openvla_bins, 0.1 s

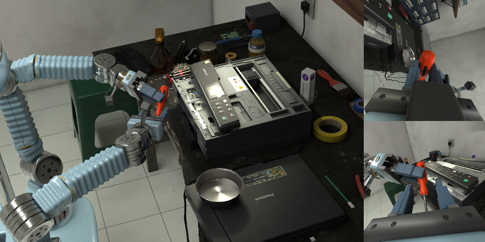R -73 -27 1729, 27 -47 84, 96 11 -25, 48. L -64 -65 1781, 81 46 -37, -20 -37 -91, 24. Camera 1298, -7 -79 -62

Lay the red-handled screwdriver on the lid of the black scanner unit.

128 128 128 128 128 128 131 128 128 128 128 128 128 1
